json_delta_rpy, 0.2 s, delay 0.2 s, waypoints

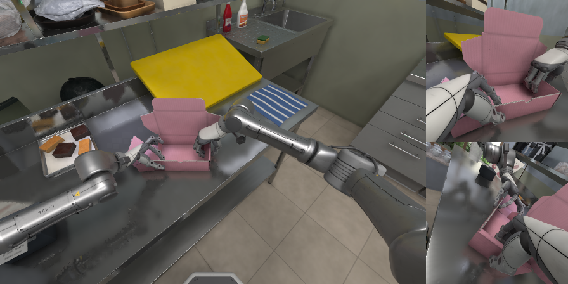R 589 21 883, 1 2 -100, -2 100 2, 19, tips 16 34 133, 25 70 134, 7 69 133, -11 46 64. L 536 194 892, 2 -64 -77, -100 0 -2, 48, tips 16 -36 137, 23 -54 133, 11 -145 111, -13 -146 106. Base. Head 0 49. Camera 133 1 1476, 66 0 -75, 0 -100 0

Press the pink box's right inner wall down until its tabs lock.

{"right": {"position": {"x": -2.5, "y": -4.2, "z": 3.1}, "rotation": {"roll": -1.2, "pitch": 0.5, "yaw": 5.1}, "grip": 0.00, "thumb": {"thumb_x": 1.7, "thumb_y": 25.9, "thumb_z": -9.0}, "index": {"index_x": -0.8, "index_y": -11.3, "index_z": -2.7}, "middle": {"middle_x": -0.4, "middle_y": -9.9, "middle_z": -2.2}, "ring": {"ring_x": 0.0, "ring_y": 0.2, "ring_z": -2.1}}, "left": {"position": {"x": -1.4, "y": -0.8, "z": -3.1}, "rotation": {"roll": -0.2, "pitch": 1.4, "yaw": -0.1}, "grip": 0.32, "thumb": {"thumb_x": 0.6, "thumb_y": -2.7, "thumb_z": -0.9}, "index": {"index_x": 0.6, "index_y": -0.5, "index_z": 0.3}, "middle": {"middle_x": -5.2, "middle_y": 4.9, "middle_z": 3.3}, "ring": {"ring_x": 2.9, "ring_y": 4.1, "ring_z": 2.8}}, "base": {"forward": 0.1, "left": 0.2, "turn_left": 0.0}, "head": {"pan": 0.2, "tilt": 0.0}}
